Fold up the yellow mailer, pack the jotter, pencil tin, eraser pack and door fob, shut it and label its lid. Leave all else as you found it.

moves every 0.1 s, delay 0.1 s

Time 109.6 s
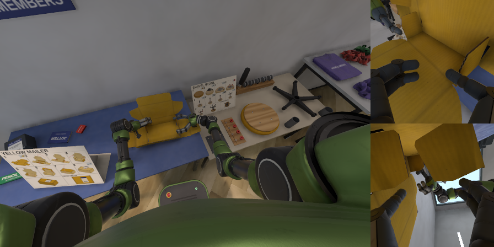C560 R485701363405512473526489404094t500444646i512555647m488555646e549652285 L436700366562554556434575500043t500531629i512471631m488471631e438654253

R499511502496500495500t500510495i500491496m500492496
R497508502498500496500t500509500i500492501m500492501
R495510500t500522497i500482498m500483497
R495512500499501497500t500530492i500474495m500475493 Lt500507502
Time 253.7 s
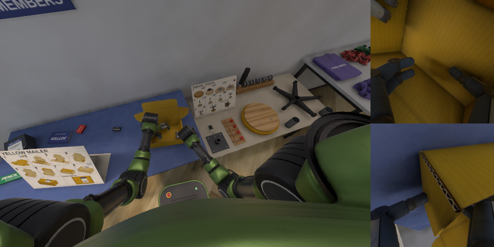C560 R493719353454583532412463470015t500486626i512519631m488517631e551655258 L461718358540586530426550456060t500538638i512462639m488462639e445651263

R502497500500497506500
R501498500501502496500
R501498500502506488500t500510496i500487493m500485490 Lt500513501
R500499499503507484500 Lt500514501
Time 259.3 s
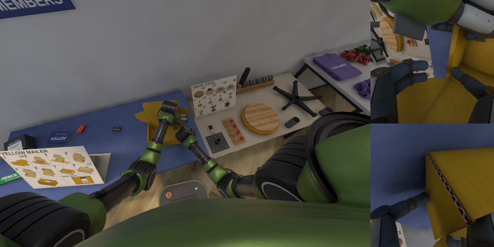C560 R494721352465586536407473474012t500486627i512515631m488514629e550655260 L497697366559578521420560498034t500537637i512485631m488485631e454647272

Rt500491502 L500499499t500480493
Rm500506501 Lt500489496
hold
Lt500498499
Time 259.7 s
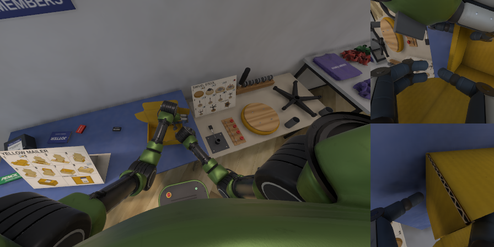C560 R494721352465586536407473474028t500477629i512522631m488522630e549655260 L497697366559578521420560498015t500517630i512485631m488485631e454647272

hold
Rt500495501i500504500m500505501 L498499499t500502500i500498500m500498500
Rt500487504i500512503m500513504 L489496497501500501500
Rt500483513i500516512m500517513 L478493496502501501500t500504500i500496500m500496500
L470491495503501502500
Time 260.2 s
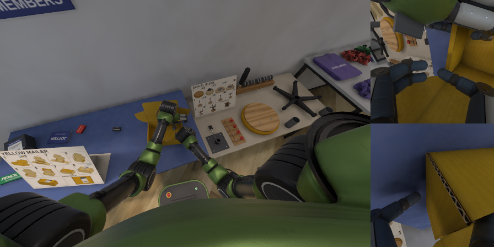C560 R494721352464586536407473474043t500469632i512529633m488530633e549655260 L495696365558578521420560498017t500517630i512484631m488484631e453648271

Rt500493508 L468490495503501502500t500503500i500496500m500496500
Rt500491505i500504503m500504503 L468491495502501502500t500503500i500497500m500497500
R500501499t500489505i500503502 L468492495502501502500t500504500i500496500m500496500
R500487500t500488504m500502501 L462494490501500504500t500504500i500496500m500496500
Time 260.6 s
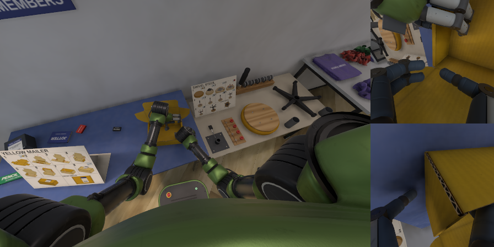C560 R494720353465586536407473474061t500464642i512541643m488541644e550655261 L484693365557579523419558502025t500521630i512480631m488480631e450650268

R501470501t500487503 L457496483500499506500t500503500
R501455502t500493500 L453496479500499507500t500504500i500496500m500496500
R501451500t500502499 L452495477500499507500t500504500i500496500m500496500
R500465499t500505498 L451496476499499508500t500505500i500495500m500495500
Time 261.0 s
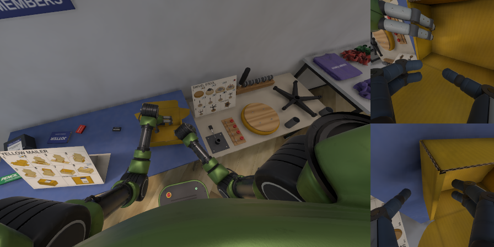C560 R494707353465586536407473474074t500452645i512542644m488543644e550655259 L466691357550583524414552501035t500527630i512475631m488475631e445652259

L454496478499498507500
L469498485499499505500
L485499492
hold
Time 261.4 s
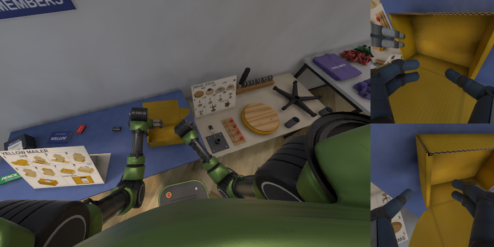C560 R494702353465586536407473474069t500457643i512542644m488543644e550655260 L453690352545586523411546500042t500530630i512471631m488471631e444654255

hold
hold
hold
hold
Lt500504502i500496502m500496502
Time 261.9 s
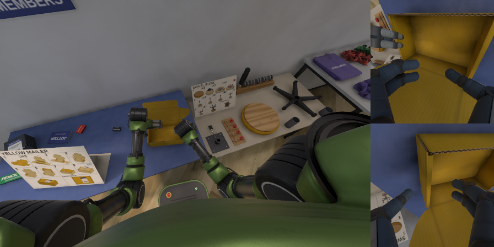C560 R494702353465586536407473474069t500457643i512542644m488543644e550655260 L453690352544586523411546500042t500530630i512471631m488471631e443654254

Lt500521509i500480509m500480509
Lt500546509i500453509m500453509
Lt500560499i500437498m500437498
Lt500550490i500447488m500447488
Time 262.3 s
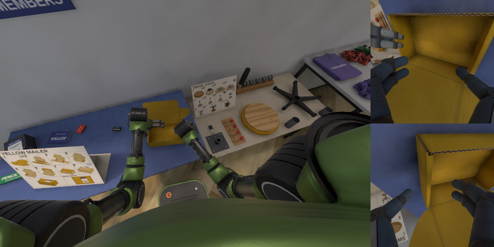C560 R494703353465586536407473474069t500457643i512542644m488543644e550655260 L453691352544586523411546500126t500572640i512428642m488428642e443654254

hold
Lt500513491
Li500496497m500496497
hold
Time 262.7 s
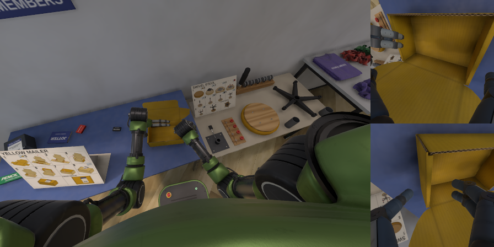C560 R494702353465586536407473474069t500457643i512542644m488543644e550655260 L453690352545586523411546500126t500601628i512399630m488401630e443654254

Rt500498501i500502501m500501501
Rt500491503i500509503m500509503
Rt500480504i500516503m500515504
Rt500476502i500525502m500525502
Rt500479500i500523500m500523500
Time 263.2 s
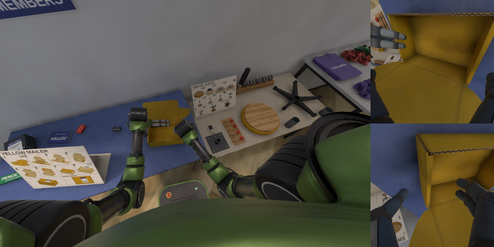C560 R494703353465586536407473474095t500443647i512554648m488554648e550655260 L453691352545586523411546500126t500601628i512398629m488399630e443654254

Rt500487498
Ri500506499m500506499
hold
Rt500499500
R504492492497493498500t500509500i500492499m500492499 L487495500499499500500
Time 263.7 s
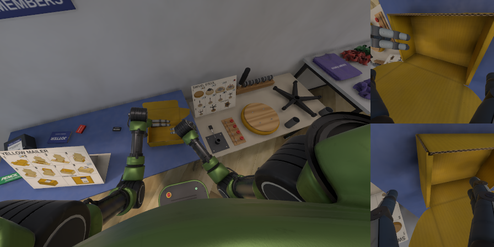C560 R494703353465586536407473474127t500425645i512574647m488574647e550655260 L453691352545586523411546500126t500601628i512398629m488399630e443654254

R510478479492481493500t500513501i500488500m500488500 L463488500497498500500
R515466467487469489500t500512500i500490499m500489499 L441481501496498500500
R517460460485462488500t500511499i500490499m500489499 L430477500495498500500
R518458457484459488500t500510500i500489500m500489500 L427476500494498500500
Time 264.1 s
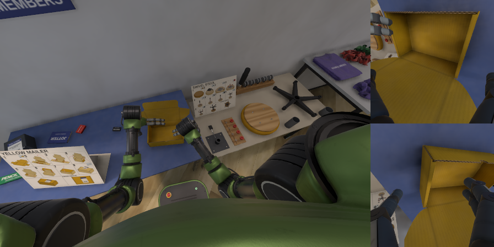C560 R498695345466592517414477454107t500438646i512562647m488561647e551655258 L439686352544587521411546496126t500601628i512398629m488399630e439652259

R519456456485457488500t500511500i500488500m500488500 L427476500494498500500
R519455456485455489500t500503500i500499500m500499500 L428476500495498499500
R519455455485454489500t500505500i500497500m500496500 L428476499495498499500
R516463464488462492500t500502500i500497500m500496500 L428475498495498499500
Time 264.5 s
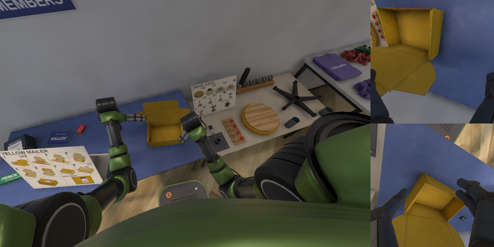C560 R504681331477597488440476424087t500448646i512552647m488551647e552655258 L416679352545588517412547492126t500601628i512398629m488399630e433649267

R510478478493477495500t500504500 L428475498496498499500
Rt500503500i500495500m500496500 L429475497496498499500
Rt500504500i500497500m500497500 L429474497497499499500
Rt500510499i500492500m500492500 L429474497497499499500
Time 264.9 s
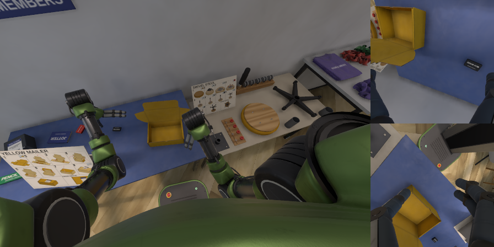C560 R508672321491596473467471410079t500452646i512548647m488547647e551655259 L387669352547587512413548486126t500601628i512398629m488399630e416640279

Rt500502500i500498500m500498500 L429474497497499499500
Rt500498500m500501500 L430473496498499499500
L430473495498499499500
L444477495
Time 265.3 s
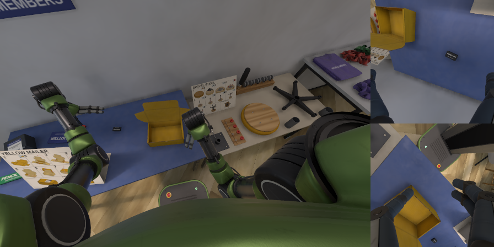C560 R508672321491596472467471410072t500455646i512545647m488544647e551655259 L364661351549587510415550484126t500601628i512398629m488399630e404631284

L468486497
L490494499500499501500
L500498499
hold
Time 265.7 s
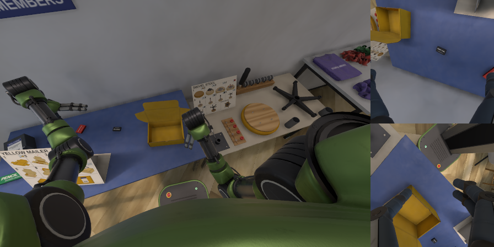C560 R509672321491596472467471410076t500453646i512545647m488545647e551655259 L350656350549586509415550483126t500601628i512398629m488399630e395622287

hold
hold
hold
R501500499 L502499499
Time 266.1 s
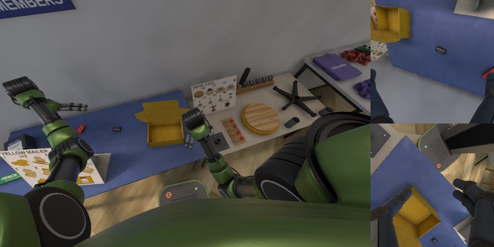C560 R509672321491596472467471410076t500453646i512545647m488545647e551655259 L349656350549587510415550483126t500601628i512398629m488399630e394623287

hold
hold
B500501500
B499504499
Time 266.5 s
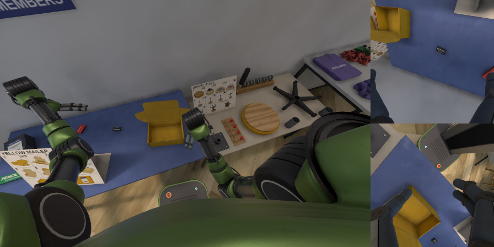C560 R509672321491596472467471410076t500453646i512545647m488545647e551655259 L350656350549587510415550482126t500601628i512398629m488399630e394623287

B498509499
B497514499
L499500498 B496519498
B495524497
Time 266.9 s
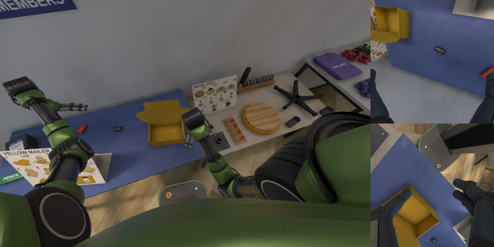C560 R508672321491596472467471410076t500453646i512545647m488545647e549655258 L349655350549587510415550482126t500601628i512398629m488399630e393623286

B494529497
B493533497
B492536496
B491540495
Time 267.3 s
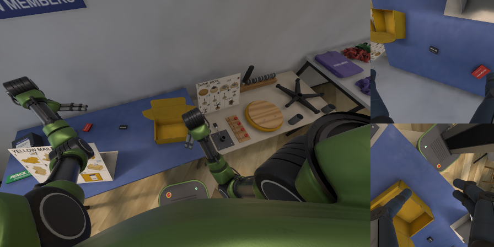C560 R508672321491596472467471410076t500453646i512545647m488545647e551655258 L349656350549587510415550482126t500601628i512398629m488399630e394623287

B490544495
B489548495
B489552494
B488555494
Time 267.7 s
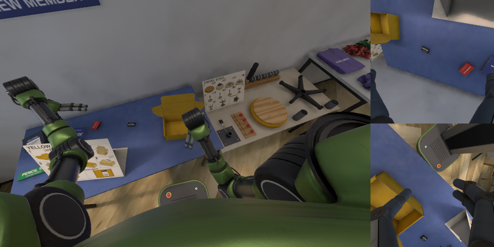C560 R508672321491596472467471410076t500453646i512545647m488545647e548655257 L349656350549587510415550482126t500601628i512398629m488399630e391623286

B488557494
B487559493
B487562493
B486564493
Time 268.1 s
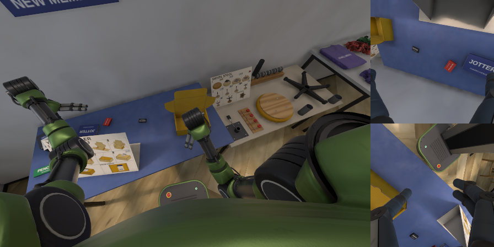C560 R508672321491596472467471410076t500453646i512545647m488545647e548655257 L349656350549587510415550482126t500601628i512398629m488399630e391623286

B486565493
B486566492
B486567493
B485568493
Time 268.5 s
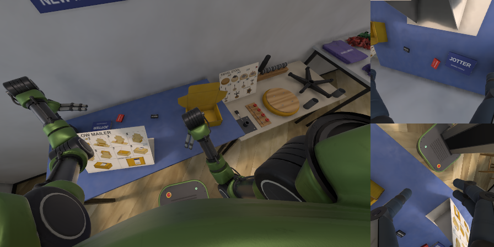C560 R509672321491596472467471410076t500453646i512545647m488545647e548655257 L350656350549587510415550482126t500601628i512398629m488399630e391623286

B485568492
B486568492
B486567493
B486566493
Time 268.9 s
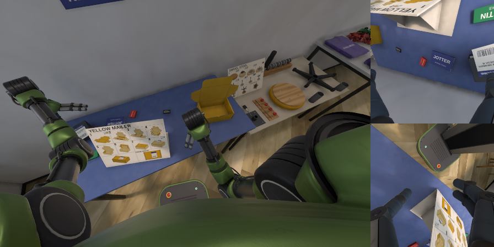C560 R509672321491596472467471410076t500453646i512545647m488545647e548655257 L350656350549587510415550483126t500601628i512398629m488399630e391623286

B486565493
B486564493
B486562493
B487559493
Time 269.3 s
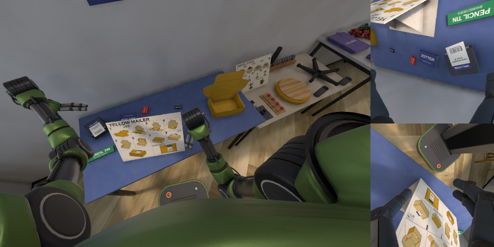C560 R509672321491596472467471410076t500453646i512545647m488545647e548655257 L350656350549587510415550482126t500601628i512398629m488399630e392623286

B488556494
B489554494
B489551494
B490547495
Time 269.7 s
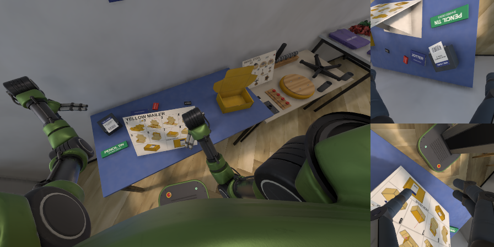C560 R509672321491596472467471410076t500453646i512545647m488545647e549655258 L350656350549587510415550482126t500601628i512398629m488399630e393623287

B490543495
B491540495
B492536496
B494532497
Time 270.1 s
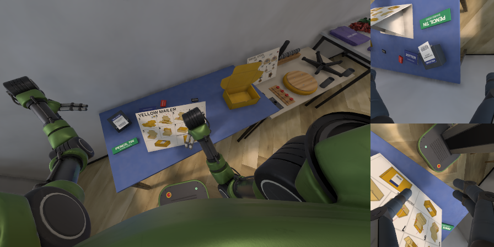C560 R509672321491596472467471410076t500453646i512545647m488545647e550655258 L350656350549587510415550483126t500601628i512398629m488399630e393623287

B494527497
B495522497
B496518498
B497513499
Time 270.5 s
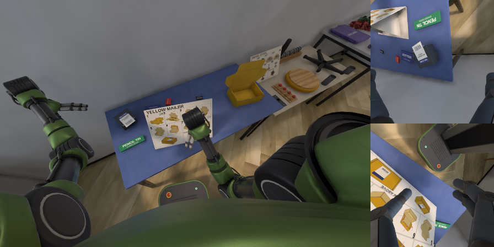C560 R509672321491596472467471410076t500453646i512545647m488546647e552655259 L350656350549587510415550482126t500601628i512398629m488399630e396623287

B498508499
hold
hold
hold
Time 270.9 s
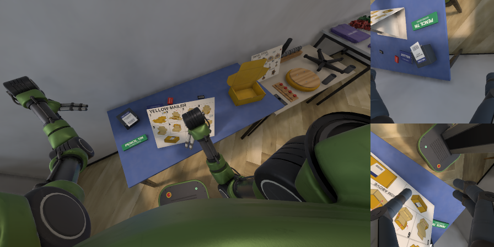C560 R509672321491596472467471410076t500453646i512545647m488546647e552655259 L350656350549587510415550483126t500601628i512398629m488399630e395623288

R501501499 L501500499
R500507498e499507501 L500506498e499506501
R500515498e499516501 L500515498e499515501
R501525499e500523500 L501525499e500523500
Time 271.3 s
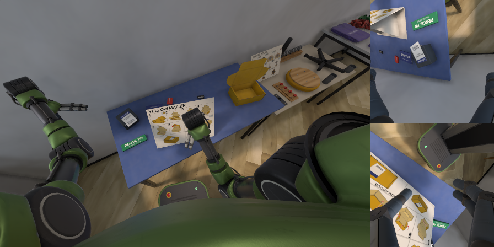C560 R508672321491596472467471410076t500453646i512545647m488546647e551656258 L349656350549587510415550483126t500601628i512398629m488399630e394624287

R501530500e501525499 L502530500e501526500
R502529500e501525499 L502528500e501525500
R502526499e500525500 L502524499e500524500
R501523499e499525501 L501522499e499524501
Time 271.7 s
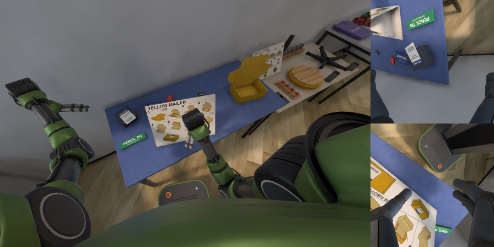C560 R509674321491596472467471410076t500453646i512545647m488546647e552655258 L350658350549587510415550482126t500601628i512398629m488399630e395623287

R501522499e498525502 L501521498e499524501
R501516499e497524504 L501516499e498521502
R501508500
hold
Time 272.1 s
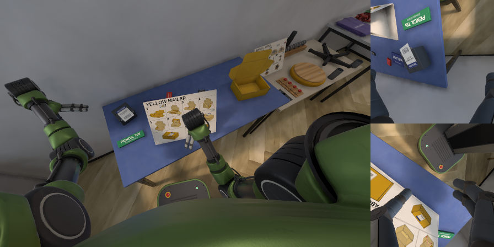C560 R509672321491596472467471410076t500453646i512545647m488546647e551656259 L350656350549587510415550482126t500601628i512398629m488399630e395623287

hold
hold
hold
hold
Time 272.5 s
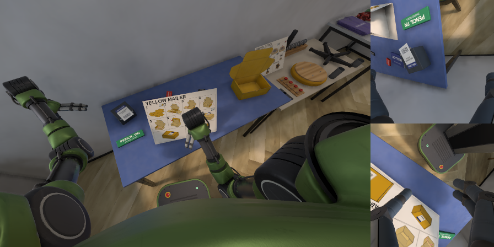C560 R509672321491596472467471410076t500453646i512545647m488546647e551655259 L350656350549587510415550483126t500601628i512398629m488399630e395623287

R476498496500492502500
R452495493500484503500
R434495491502477505500
R431497492504476506500
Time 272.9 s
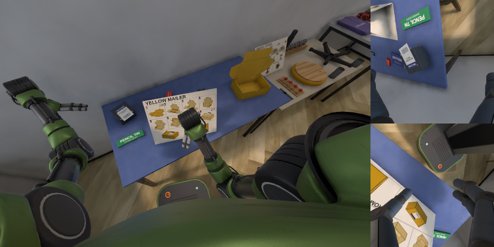C560 R498671320492596471478471407076t500453646i512545647m488546647e546655263 L350656350549587510415550482126t500601628i512398629m488399630e394623287

R430501494507476507500
R431504497509477507500
R432508500511478506500
R432512504511479505500
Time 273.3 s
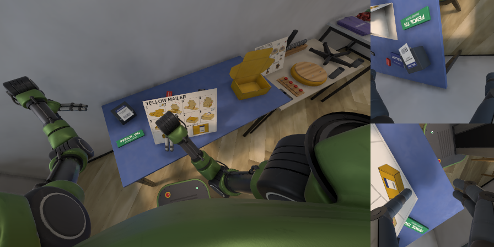C560 R473672318494597478509478403076t500453646i512545647m488546647e538654268 L350656350549587510415550482126t500601628i512398629m488399630e395623287

R432516508510481503500 L501499499
R433519512508484502500
R435522516507487500500
R438524519506489499500
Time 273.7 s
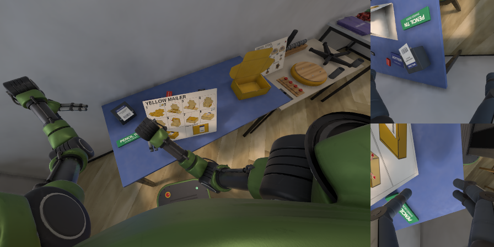C560 R449678322496599487531489406076t500453646i512545647m488546647e525650273 L350656350549587510415550482126t500601628i512398629m488399630e395623287

R439525522505491498500
R440526524504492498500
R441526525504492498500
R444526525504492498500
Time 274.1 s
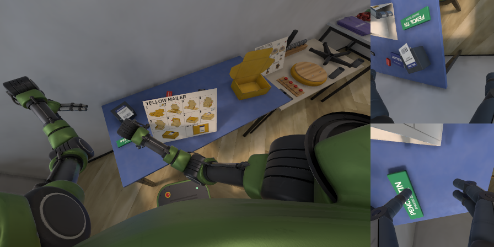C560 R426687330501600492542493409076t500453646i512545647m488546647e508641280 L350656350549587510415550482126t500601628i512398629m488399630e395623287

R453522521503493499500
R465516516503495501500
R481509510
hold
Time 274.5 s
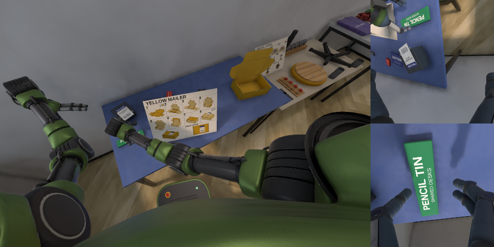C560 R410695337503600496549495413076t500453646i512545647m488546647e495630286 L350656350549587510415550482126t500601628i512398629m488399630e396623287

hold
hold
hold
R493503495 Lt500495503i500505503m500505503
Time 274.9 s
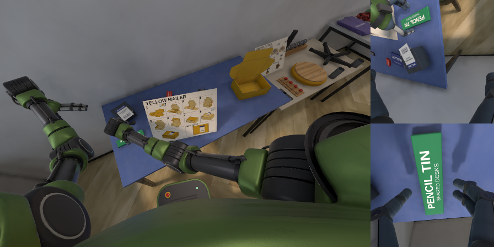C560 R409695338502600496549496413076t500453646i512545647m488546647e494630286 L350656350549587510415550482126t500601628i512398629m488399630e395623287

R487507491t500504500i500496500m500496500 Lt500494504i500506504m500506504
R488511491t500503500i500498500m500498500 Lt500494504i500506504m500506504
R495513495t500509500i500493500m500493500 Lt500496503i500506503m500506503
R500515498t500502500i500499500m500498500 Lt500499501i500501500m500501500
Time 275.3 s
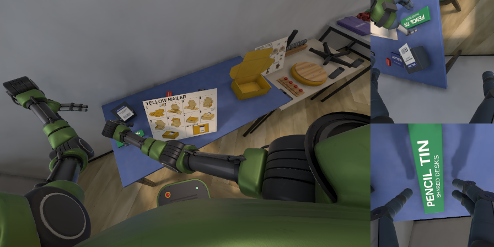C560 R405699336502600496549496413071t500456646i512543647m488543647e490626286 L350656350549587510415550482126t500595632i512404633m488405633e395623287

R501514500t500507500i500494500m500494500 Lt500494504i500504503m500503502
R502510500t500503500i500497500m500497500 Lt500499501i500502501m500501501
Rt500510500i500489500m500489500 Lt500492504i500507504m500507504
R503506497t500512500i500488500m500488500 Lt500501499i500501500m500501500
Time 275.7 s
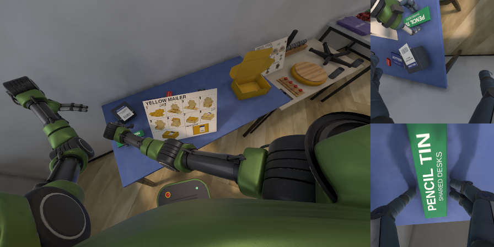C560 R404702336501600498549497413059t500462645i512538647m488538647e489625287 L350656350549587510415550483126t500591635i512408635m488408635e395623287

Ri500488500m500488500 Lm500499499
Rt500507499i500496499m500496499
Rt500512497i500493498m500494498
Rt500518496i500489497m500490497
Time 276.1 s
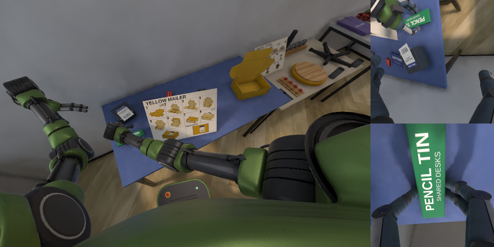C560 R404702336501600498549498413046t500467645i512530647m488530646e489625287 L350656350549587510415550482126t500592634i512409635m488409635e395623287

hold
Rt500518496i500488497m500489497
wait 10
R505504497
R505498497
R504491497
R503483498
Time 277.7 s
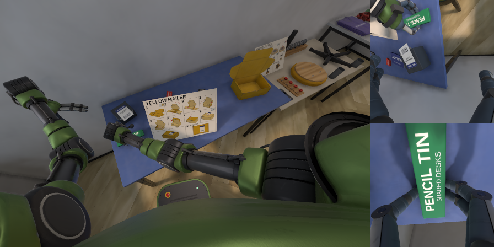C560 R405702336501600498549497413045t500468645i512530646m488530646e490625286 L350656350549587510415550482126t500592634i512409635m488409635e395623287

R503475499498502501500
R511464499494514506500
R520454500488528513500
R528446500485537518500
